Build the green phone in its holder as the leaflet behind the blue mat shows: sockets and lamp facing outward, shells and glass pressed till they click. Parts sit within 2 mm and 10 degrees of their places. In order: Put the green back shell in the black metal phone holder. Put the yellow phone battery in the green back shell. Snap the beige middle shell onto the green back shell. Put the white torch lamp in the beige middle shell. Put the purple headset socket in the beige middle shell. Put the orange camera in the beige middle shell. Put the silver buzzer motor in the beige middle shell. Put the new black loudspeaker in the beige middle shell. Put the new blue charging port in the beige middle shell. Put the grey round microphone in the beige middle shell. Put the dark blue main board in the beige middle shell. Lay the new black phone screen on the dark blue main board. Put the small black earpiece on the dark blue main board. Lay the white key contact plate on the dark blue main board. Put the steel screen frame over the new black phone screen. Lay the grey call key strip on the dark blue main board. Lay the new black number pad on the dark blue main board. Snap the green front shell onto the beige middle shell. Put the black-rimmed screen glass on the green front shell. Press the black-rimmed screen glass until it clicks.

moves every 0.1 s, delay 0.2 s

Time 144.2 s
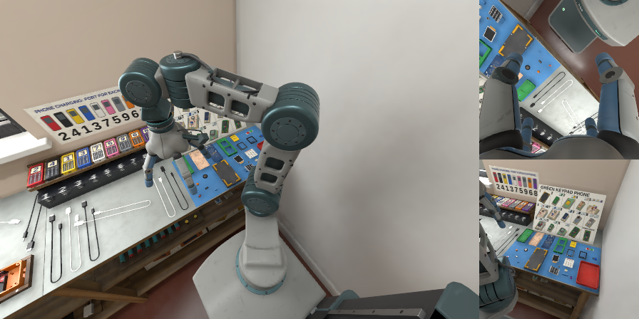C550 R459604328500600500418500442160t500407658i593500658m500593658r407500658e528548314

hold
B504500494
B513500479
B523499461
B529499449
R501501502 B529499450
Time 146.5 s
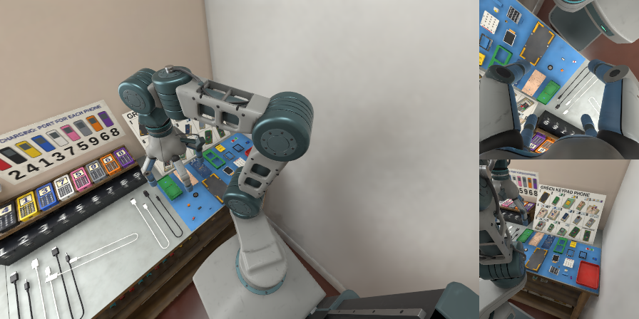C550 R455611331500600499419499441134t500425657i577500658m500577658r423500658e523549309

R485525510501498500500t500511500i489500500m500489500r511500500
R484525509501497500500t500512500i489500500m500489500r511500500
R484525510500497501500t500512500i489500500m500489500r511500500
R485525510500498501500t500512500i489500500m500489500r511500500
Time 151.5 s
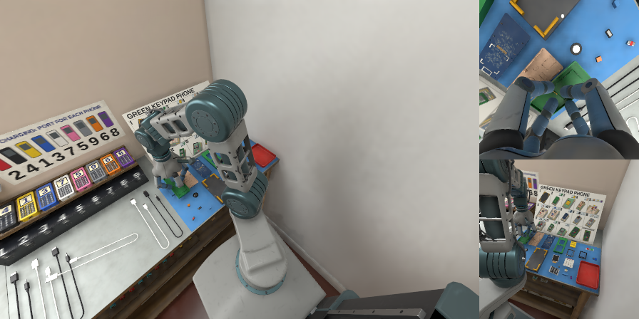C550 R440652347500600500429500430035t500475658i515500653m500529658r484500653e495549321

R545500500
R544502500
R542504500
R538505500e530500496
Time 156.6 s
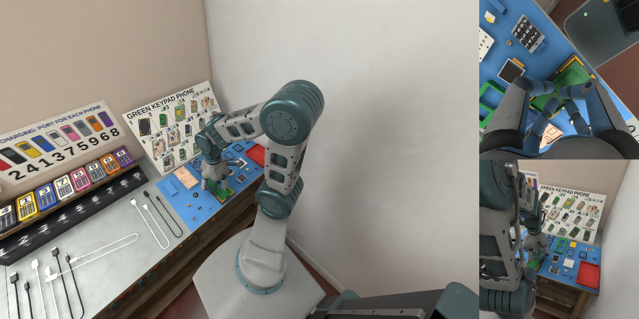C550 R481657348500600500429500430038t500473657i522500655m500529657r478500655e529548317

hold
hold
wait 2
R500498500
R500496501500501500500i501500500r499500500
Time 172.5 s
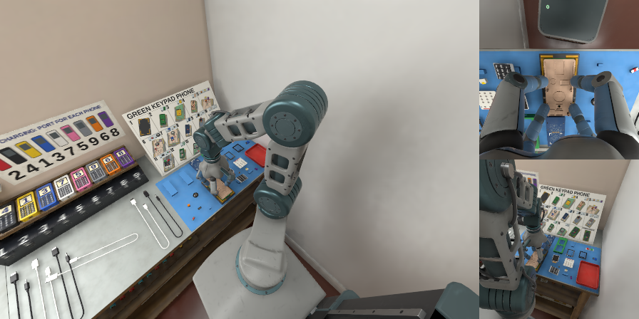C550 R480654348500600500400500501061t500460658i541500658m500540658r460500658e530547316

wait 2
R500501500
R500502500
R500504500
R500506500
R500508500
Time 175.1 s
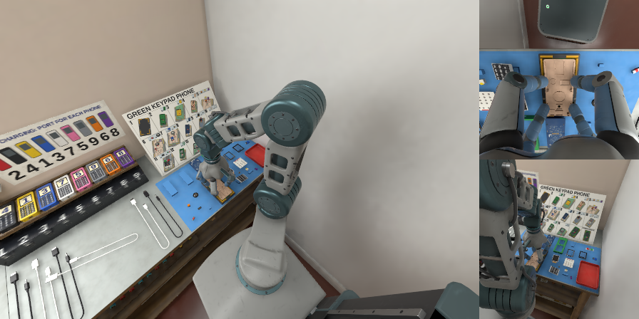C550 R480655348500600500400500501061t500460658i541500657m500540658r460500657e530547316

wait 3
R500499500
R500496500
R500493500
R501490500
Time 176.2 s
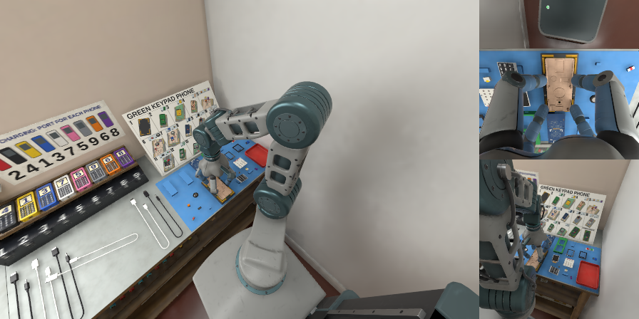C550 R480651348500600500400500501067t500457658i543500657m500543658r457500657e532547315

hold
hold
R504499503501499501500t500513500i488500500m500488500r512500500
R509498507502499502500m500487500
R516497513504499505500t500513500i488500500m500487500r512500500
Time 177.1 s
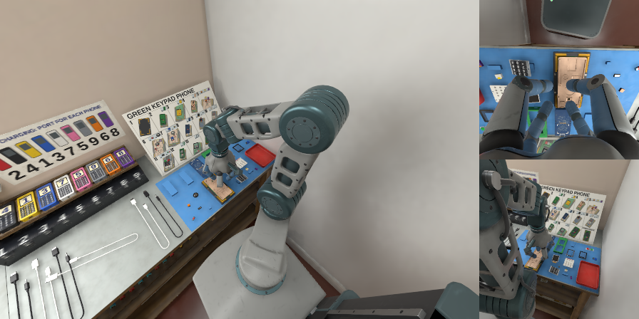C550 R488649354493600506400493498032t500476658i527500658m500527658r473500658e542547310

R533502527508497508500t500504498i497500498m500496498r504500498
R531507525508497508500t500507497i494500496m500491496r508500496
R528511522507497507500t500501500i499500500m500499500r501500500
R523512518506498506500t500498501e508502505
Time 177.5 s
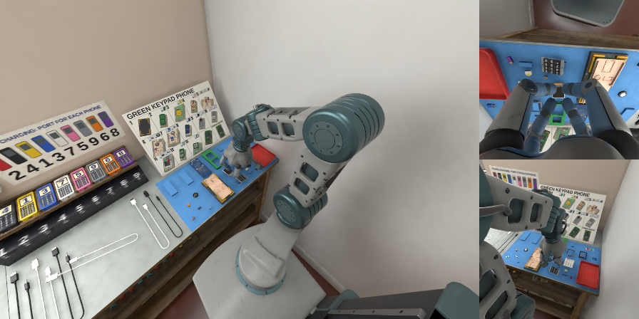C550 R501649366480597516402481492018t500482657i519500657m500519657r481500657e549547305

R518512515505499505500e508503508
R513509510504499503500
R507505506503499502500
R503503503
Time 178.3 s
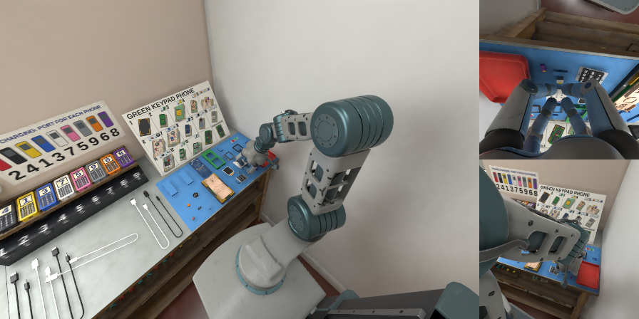C550 R512655375470592525405472486018t500481657i519500657m500518658r481500657e552548309

R499505500
R499508499
R500509499500499500500
R500507500
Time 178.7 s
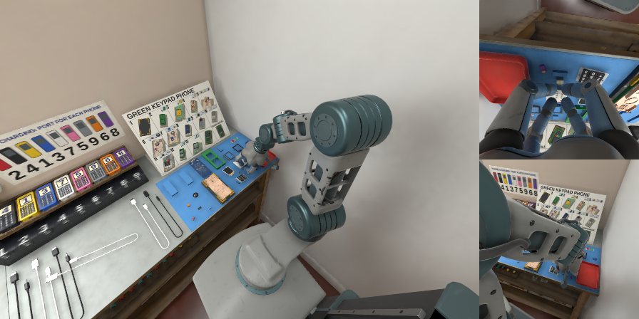C550 R511656375470592525405473486018t500481657i519500657m500518658r481500657e552548309

R500504500
hold
hold
Rt500505500i495500500m500495500r505500500
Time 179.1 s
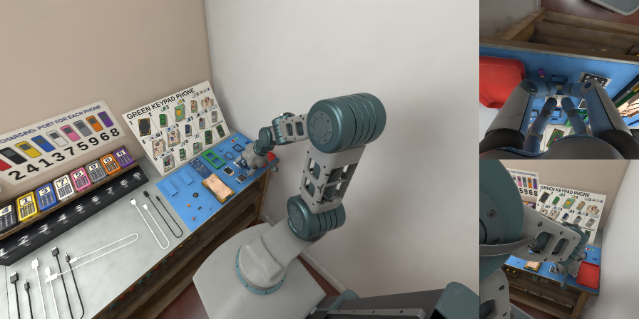C550 R511659375469592525405472485018t500481657i519500657m500518658r481500657e551549311

hold
Rt500505500m500494500r505500500
Rt500501499i498500499m500498499r502500499
Rt500502498i497500498m500497498r502500498
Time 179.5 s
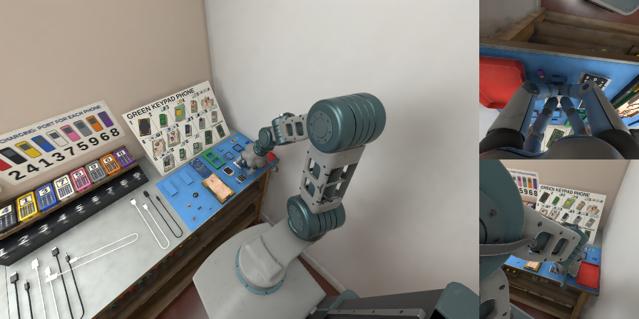C550 R511659375469592525405472485011t500485658i516500658m500515658r485500658e551549311

Rt500502499
Rm500499499
Rr501500500
hold
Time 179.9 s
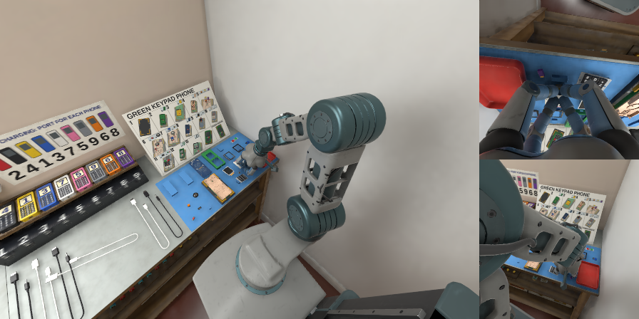C550 R511659375469592525405472485007t500485657i516500657m500512656r487500656e551549311

hold
R500499500
R498496499
R494492498
R488488495500501500500
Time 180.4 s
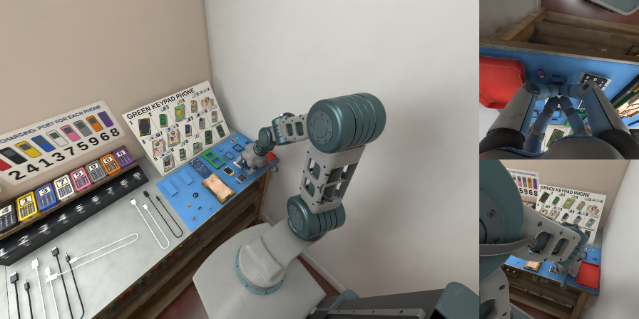C550 R511659375469592525405473485008t500486658i516500657m500512656r487500656e551549311

R479485492499502500500
R472483489499503500500
R465485487500504500500
R462489485500505500500
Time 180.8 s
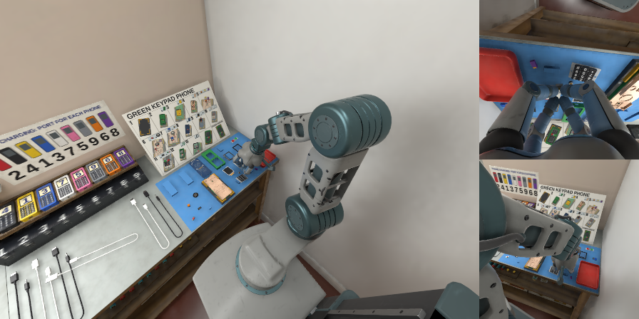C550 R506654373470592525405472487008t500486658i516500657m500512656r487500656e551548308

R459494485499504501500
R459498485499504501500
R460502485500504500500
R463503485500504500500
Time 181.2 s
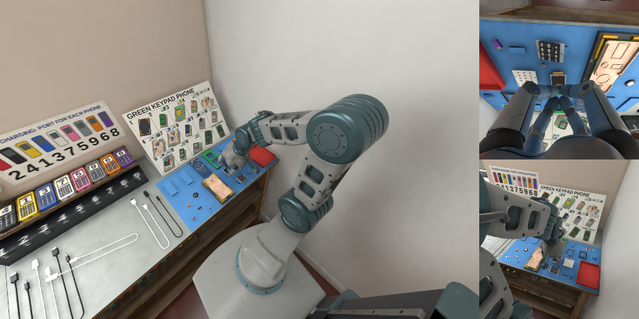C550 R491649367471592526404472493008t500486658i516500657m500512656r487500656e549547306

R468504488500503500500
R474504490500503501500
R482503493
R490502496
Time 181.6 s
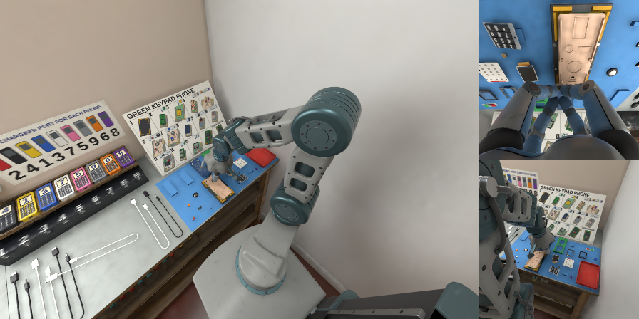C550 R475650361473592527404472499008t500486658i516500657m500512656r487500656e541547311

R496501498500500500500
hold
R500500500
hold
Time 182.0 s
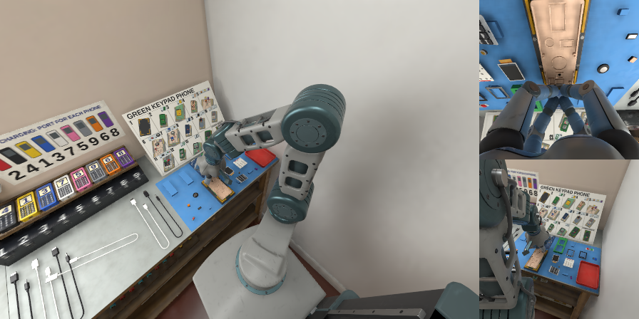C550 R470651359472592528404471500008t500486658i516500657m500512656r487500656e538547312

hold
hold
R500501500500501500500
R500503500
R500505500
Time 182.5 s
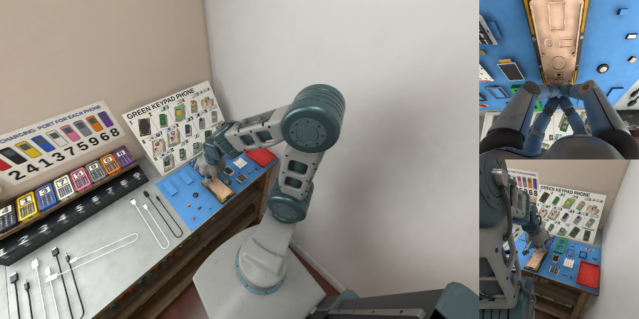C550 R470651359472592528404471500008t500486658i516500657m500512656r487500656e538547313

R500505500
R500504500
hold
hold
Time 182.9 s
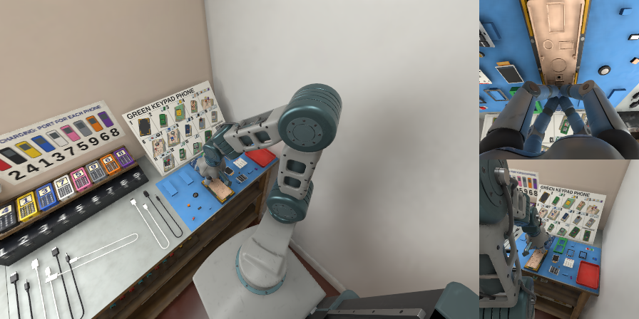C550 R470653359473592528404471501008t500486658i516500657m500512656r487500656e536547313

R500500500
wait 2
Rt500501499i497500499
Rt500500499i499500499m500502500r498500500
Rt500498500i501500500m500504501r496500501
Rt500497500m500505501r496500501
Rr497500501
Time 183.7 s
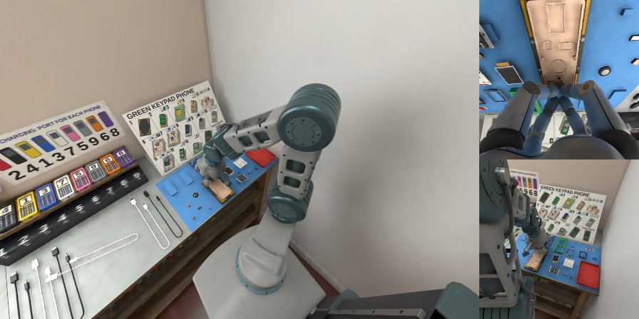C550 R470654359473592528404471501009t500485657i516500657m500513656r486500656e536548313

hold
R500499500
R500497500
R500494500
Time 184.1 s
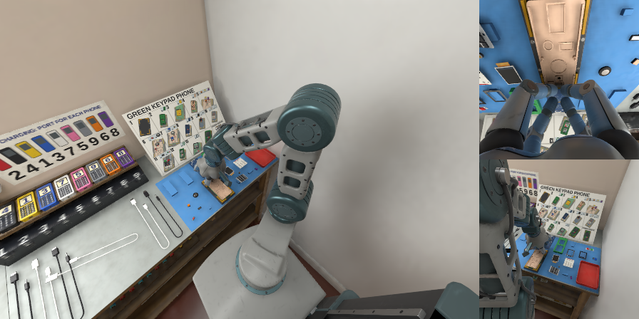C550 R470654359473592528404471501016t500483657i517500657m500517657r483500657e536548313

R500491500
R500490500
R500492500
R500496500
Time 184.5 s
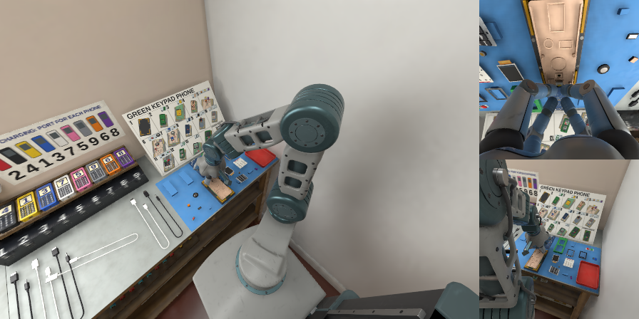C550 R470651359473592528404471501016t500482657i517500657m500517657r483500657e538547312

hold
hold
R505499501499500499500t500502499i497500499m500497499r503500499
R511497503498498498500t500505498i493500497m500493497r508500497
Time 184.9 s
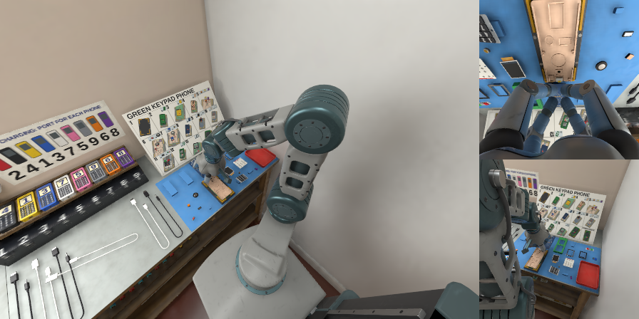C550 R470649359473592528404471501016t500482657i517500657m500517657r483500657e539547312

R520496507497496498500t500501500i498500499m500498499r502500499
R528495510495494497500t500503499i495500498m500495498r505500498
R536495512493492496500t500498502i504500502m500503502r496500502
R541495513492491496500t500498501
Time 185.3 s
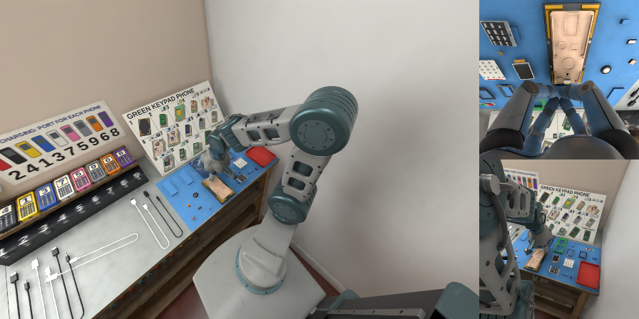C550 R476648360474594524403474498009t500485656i513500656m500514656r487500656e542547311

R543497514492491496500
R543499514492490496500
R541502514492490496500e506504512
R540505513492491497500e506505516
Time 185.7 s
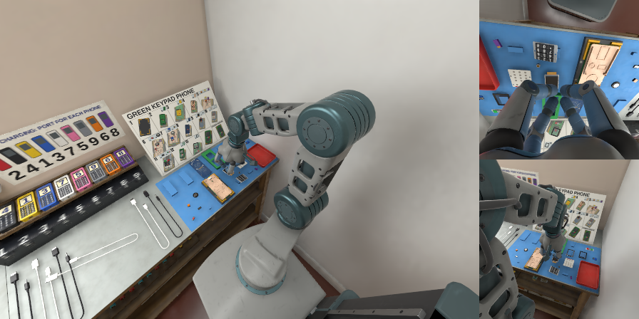C550 R493646366478597510403479488013t500483657i516500657m500516657r484500657e546547309

R539508511493492497500
R534511512494493497500
R528512510495494498500
R523511507495495499500
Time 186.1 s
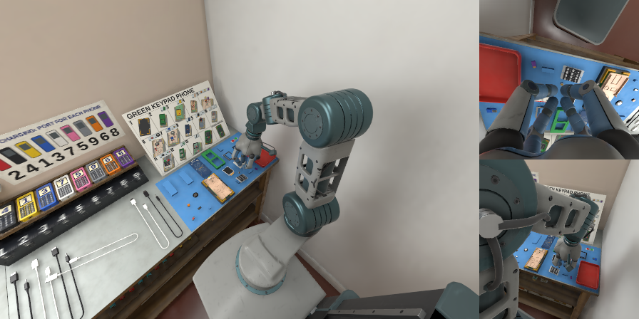C550 R510649371482598497404481477014t500483657i516500657m500516657r484500658e548549315

R516509505497496499500
R509506504499498499500
R504503501
hold
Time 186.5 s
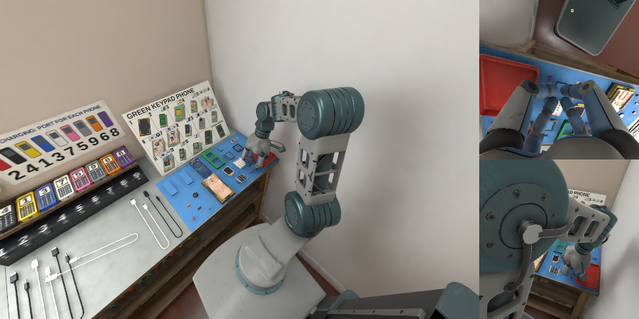C550 R519653373483598489406481471014t500483657i516500657m500516657r484500658e548551322

hold
hold
hold
R501502499499499500500
R504504498
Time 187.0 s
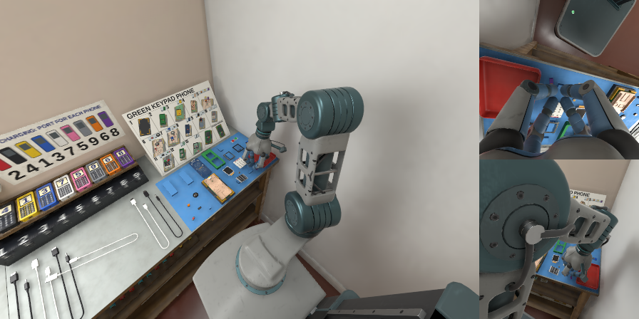C550 R520653374484598489406481471014t500483657i516500657m500516657r484500658e549551323

R506508497500499500500
R507510496
R505511496500499500500
R503509498500499500500
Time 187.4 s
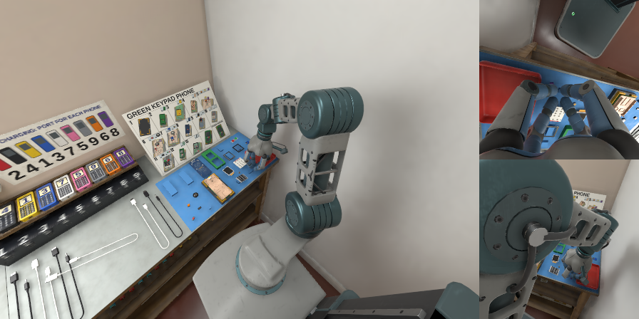C550 R521656373484598489406481470014t500483657i516500657m500516657r484500658e549552323

R501506500
R501503500
hold
hold
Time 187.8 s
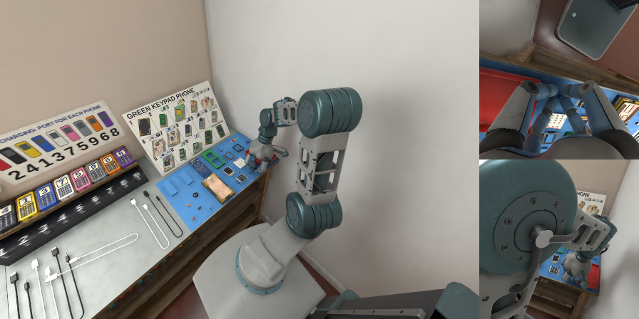C550 R523659372484598488407481469014t500483657i516500657m500516657r484500658e549552324

Rt500505500i496500500m500496500r504500500
Rt500502500i497500499m500497499r503500499
Rt500502499i496500498m500496498r504500498
hold
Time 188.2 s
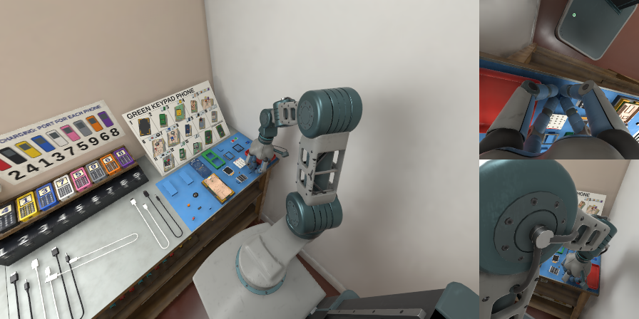C550 R523659372484598488407481469011t500485658i515500657m500515658r485500658e549552325

hold
hold
R499499500
R499497500
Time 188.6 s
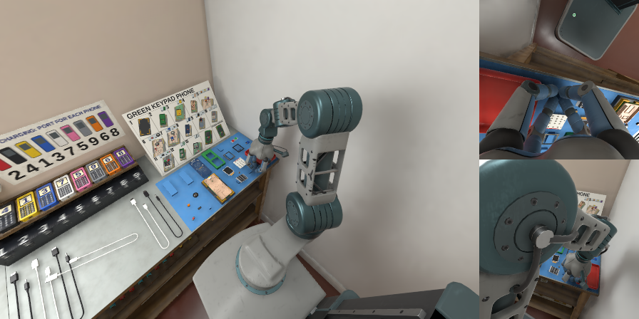C550 R523659372484598488407481469009t500484657i512500656m500512656r485500657e549552325

R500494500
R501493500
R500494500
R500496500
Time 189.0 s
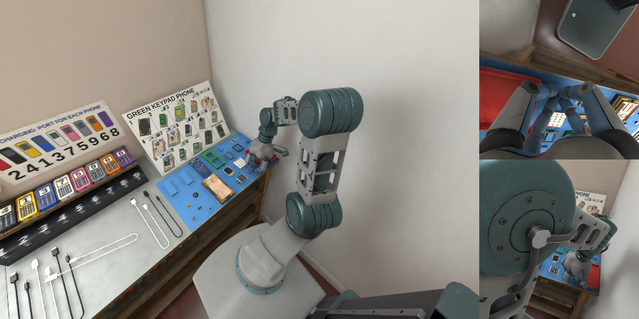C550 R523658372484598488407481469009t500484657i512500656m500512656r485500657e549552324

R500498500
hold
hold
R495498498
R490495497500502500500
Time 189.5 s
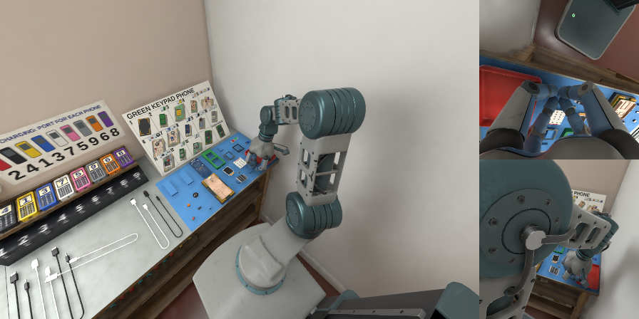C550 R523656372484598489407481469009t500484657i512500656m500512656r485500657e550552323

R481492495500503500500
R474489493500505500500
R466488490500506500500
R460488489500507500500
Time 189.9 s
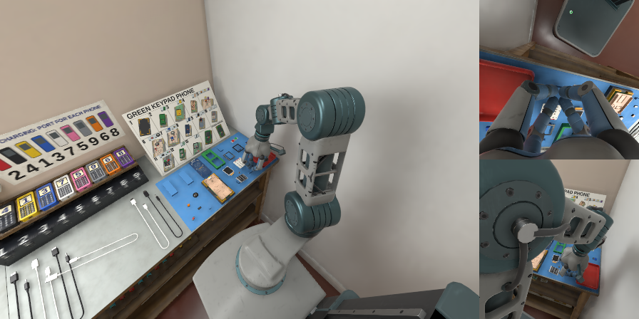C550 R515653370484598489405481474009t500484657i512500656m500512656r485500657e547550321

R458492488500508500500
R457496488500508500500
R458499488500508500500
R458501488499508500500
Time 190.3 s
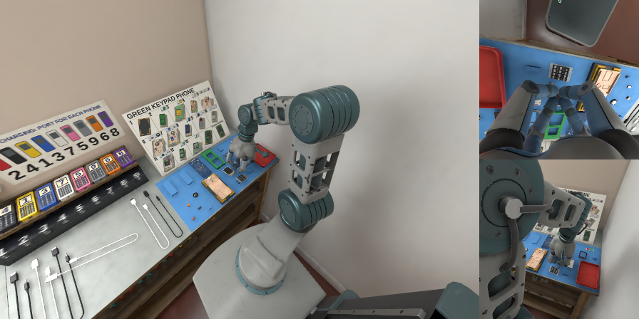C550 R501650366483598491403482483009t500484657i512500656m500512656r485500657e544549318

R460502489499507501500
R463504490500507501500
R469505491500506501500
R474504493500505500500
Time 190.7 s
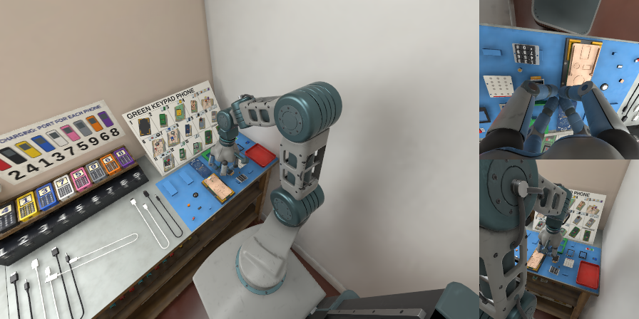C550 R481651360482598493402482496009t500484657i512500656m500512656r485500657e535549320

R482503495500503500500
R489502497500502501500
R495501498
hold
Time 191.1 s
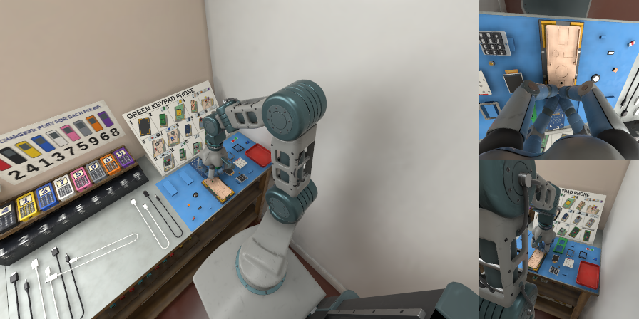C550 R473652358482598494402482501009t500484657i512500656m500512656r485500657e530549322

hold
hold
R501502501
R501503501
R500504500
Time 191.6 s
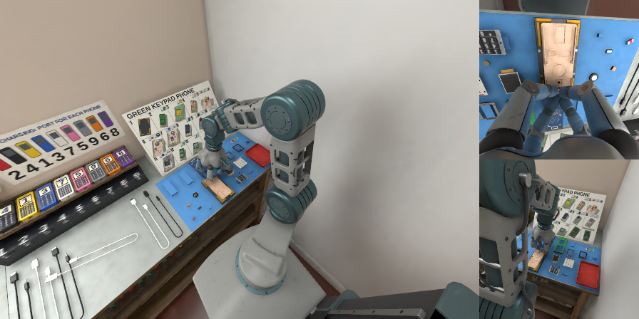C550 R472652357481598494402481501009t500484657i512500656m500512656r485500657e530549322

R500505500
R500504500
R500502500
hold
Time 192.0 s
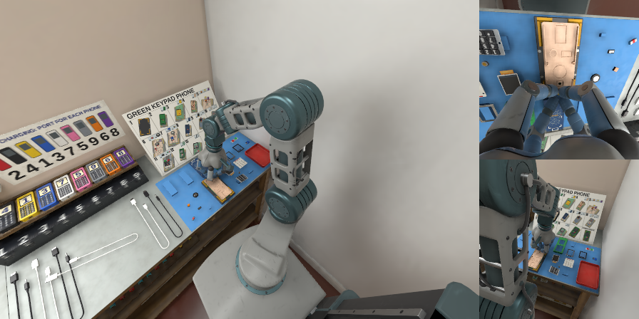C550 R473654358481598494402481501009t500484657i512500656m500512656r485500657e530549323

hold
hold
R500500499r503500499
Rt500501499i501500500m500501500r501500499
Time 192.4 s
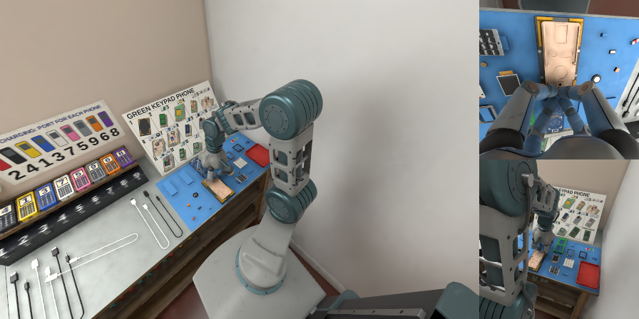C550 R473654358481598494402481501009t500484657i512500656m500512656r485500657e529550323

Rt500499500i504500501m500504501r499500500
Rt500497500i506500501m500506501r497500500
Ri505500501m500505501r497500500
Ri503500501m500503501
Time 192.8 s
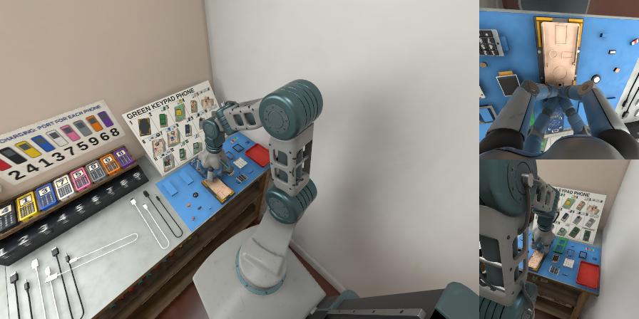C550 R473654357481598494402481501010t500484657i514500656m500513656r485500657e529550323

hold
R500498500
R500496500
R500493500
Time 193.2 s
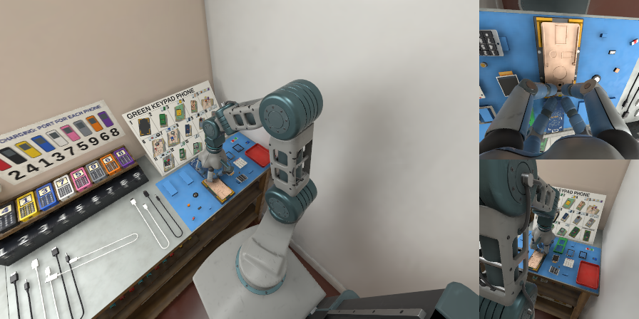C550 R473654357481598494402481501018t500482657i519500657m500518657r482500657e529550323

R500490500
R500491500
R500494500
R500497500
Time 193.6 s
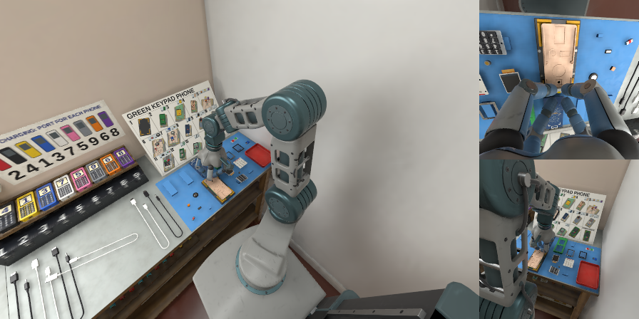C550 R473651357481598494402481501018t500481657i519500657m500518658r482500657e531549321

hold
hold
hold
R497499496501502499500t500501500i496500499m500496499r503500499
R493498491502504498500t500507496i488500494m500488494r512500494
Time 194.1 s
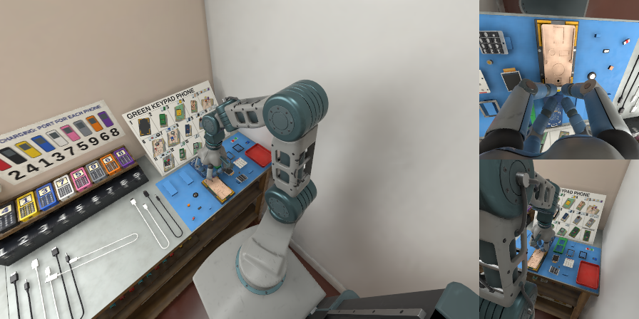C550 R473650357481598494402481501018t500481657i519500657m500518658r482500657e531549321

R486497482503507497500t500503499i495500498m500495498r505500498
R481497474504509497500t500508496i488500494m500488494r512500494
R475497468505512496500t500511495i483500490m500483490r517500490
R473499464506514496500t500497503i505500503m500505503r495500503
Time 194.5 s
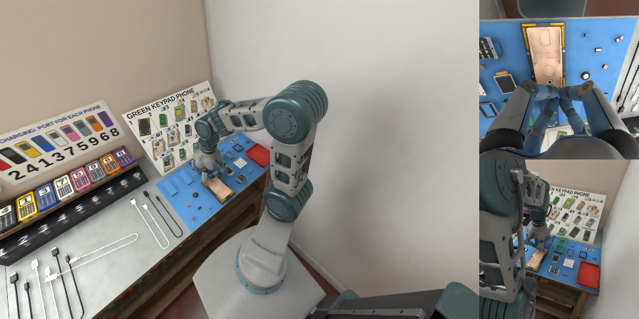C550 R468649352484599498402484508007t500486655i512500655m500512655r488500655e531548319

R473505464506513496500t500496502i502500502m500501501r497500502
R475510467506512497500t500495503i506500503m500505503r494500503
R480513473505510498500t500498501e474504497
R484513480504508499500
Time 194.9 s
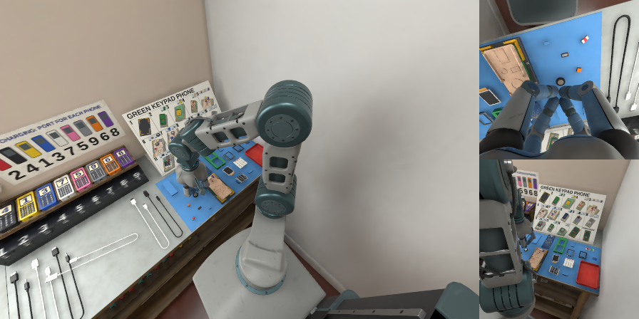C550 R458650338490599509404488525009t500485656i513500656m500513656r487500656e525548316

R491511486502505500500
R493508492501503500500
R498504496
hold
